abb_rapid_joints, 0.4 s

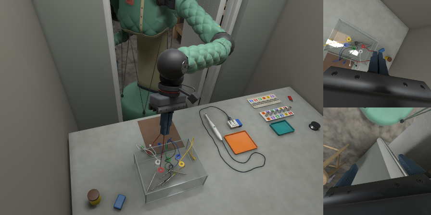R joints -34 4 -11 143 1 -100 1, 306 -158 674, 13 10 -99, -18 98 8, 110. L joints 82 48 -60 67 61 -86 -107, 1020 566 1149, 43 14 -89, 80 -52 30, 2. Torso joints 673. Camera 1409 685 1678, -65 -23 -72, -39 92 6
T_ROB_R: MoveAbsJ [-34.0,3.5,-11.1,142.9,1.2,-100.2,1.0], vmax, fine, tool0;
T_ROB_R: g_MoveTo 110.0;
T_ROB_L: MoveAbsJ [82.0,47.8,-60.5,66.7,60.6,-86.2,-106.5], vmax, fine, tool0;
T_ROB_L: g_MoveTo 1.6;
Set_torso [672.7];

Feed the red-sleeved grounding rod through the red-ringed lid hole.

T_ROB_L: MoveAbsJ [81.8,47.9,-60.4,66.4,60.6,-85.8,-106.9], vmax, fine, tool0;
T_ROB_L: g_MoveTo 4.5;
